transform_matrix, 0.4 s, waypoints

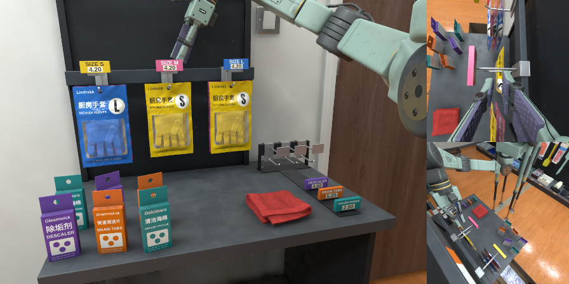R 836 130 1079, 18 40 -90, 97 -19 11, 14. Base. Camera 48 404 1056, 88 -41 -26, -43 -90 -2
matrix: 0.130 0.975 0.181 0.836 0.895 -0.194 0.401 0.130 0.426 0.110 -0.898 1.079; gripper: 0.014
base: 0.000 0.000 0.000

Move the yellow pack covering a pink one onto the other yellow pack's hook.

matrix: 0.131 0.976 0.174 0.804 0.896 -0.191 0.400 -0.034 0.424 0.104 -0.900 1.078
